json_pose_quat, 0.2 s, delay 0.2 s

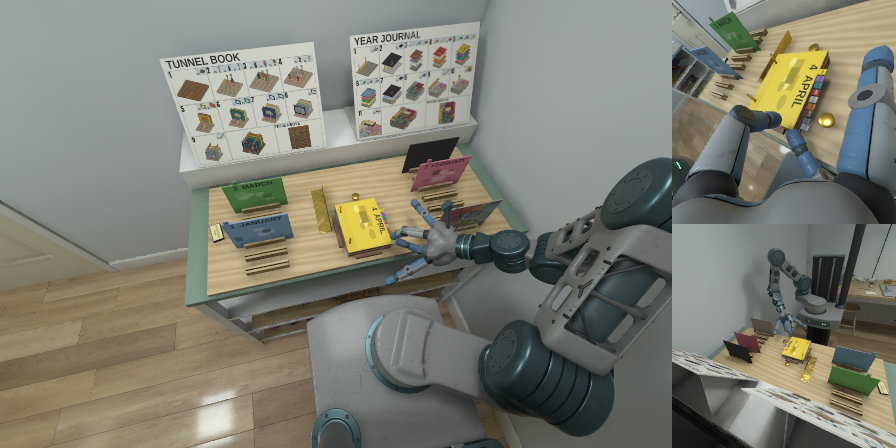R 330 -81 83, 53 66 -53, -17 -54 -83, 16, tips 0 -18 157, 119 0 142, 0 18 157, -121 0 141. Base. Head -10 58. Camera 7 151 738, 52 -9 -85, -17 -99 0
{"arm": {"position": [0.330, -0.081, 0.083], "rotation": [0.437, -0.852, 0.203, -0.204], "gripper": 0.016, "thumb": [0.000, -0.018, 0.157], "index": [0.119, 0.000, 0.142], "middle": [0.000, 0.018, 0.157], "ring": [-0.121, 0.000, 0.141]}, "base": [0.000, 0.000, 0.000], "head": [-0.173, 1.014]}

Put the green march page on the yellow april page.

{"arm": {"position": [0.371, -0.045, 0.105], "rotation": [0.424, -0.885, 0.036, -0.191], "index": [0.124, 0.000, 0.138], "ring": [-0.124, 0.000, 0.138]}}
